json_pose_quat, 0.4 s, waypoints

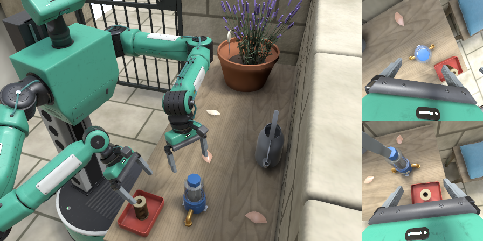R 547 -218 188, 57 11 -81, 21 -98 1, 110. L 645 -79 229, 23 -11 -97, -43 -90 0, 108. Camera 1003 -616 974, -43 61 -66, 84 54 -5
{"right": {"position": [0.547, -0.218, 0.188], "rotation": [0.026, -0.947, -0.100, -0.305], "gripper": 0.110}, "left": {"position": [0.645, -0.079, 0.229], "rotation": [0.031, 0.967, -0.219, 0.124], "gripper": 0.108}}

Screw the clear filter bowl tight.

{"left": {"position": [0.625, -0.068, 0.244], "rotation": [0.077, 0.959, -0.159, 0.221]}}
